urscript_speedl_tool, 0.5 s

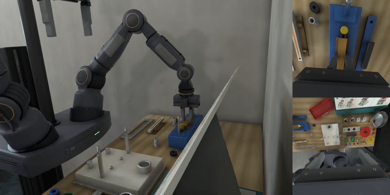R -181 -33 549, 0 100 0, -44 0 -90, 110. L 161 373 930, 0 100 0, 89 0 -45, 23. Base. Camera 445, -2 26 97, 100 7 0

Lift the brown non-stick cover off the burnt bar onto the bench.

speedl(in_tool([0.000, 0.000, 0.000, 0.00, 0.00, 0.00]), a=5) # right
rq_move(0) # right
speedl(in_tool([-0.001, -0.032, -0.043, 0.00, 0.00, 0.00]), a=5) # left
rq_move(214) # left
set_base([0.000, 0.000, 0.000])
